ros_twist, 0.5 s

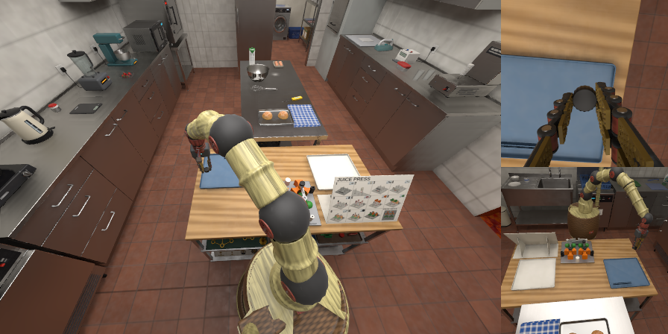R 715 143 1017, 2 0 -100, 25 97 1, 30. Base. Camera 51 163 1791, 57 -26 -78, -42 -91 1

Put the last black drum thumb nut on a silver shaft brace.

twist: {linear: {x: -0.151, y: -0.179, z: 0.006}, angular: {x: -0.01, y: 0.00, z: 0.71}}
gripper: {position: 0.001}
cmd_vel: {linear: {x: 0.000, y: 0.000}, angular: {z: 0.000}}
